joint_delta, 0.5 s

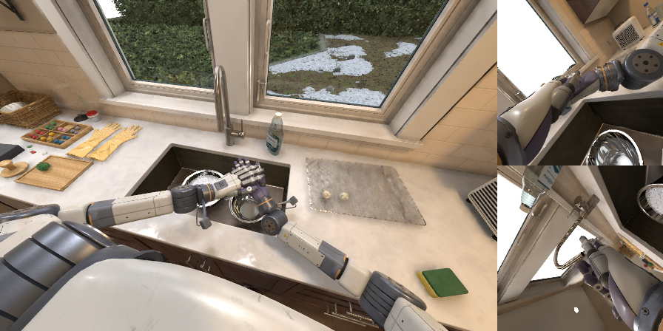R joints 34 9 -79 83 -113 -38 -35, 498 168 1127, 30 36 88, 56 68 -47, 29, tips 56 104 74, 27 143 97, 4 153 102, -18 145 97, -40 123 85. L joints -6 65 -32 127 -8 -9 56, 436 170 1012, 46 -38 -80, -62 51 -60, 28, tips 55 -104 74, 26 -142 99, 4 -152 103, -18 -147 94, -40 -123 85. Torso joints 838. Base. Head 22 48. Camera 122 29 1548, 62 25 -74, 38 -93 0

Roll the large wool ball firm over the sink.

R501499501500502501501499t500500500i500500500m500500500r500499500l500500500 L601498418470519491508501t500500500i500499497m500497497r500504504l500500500 B500500500
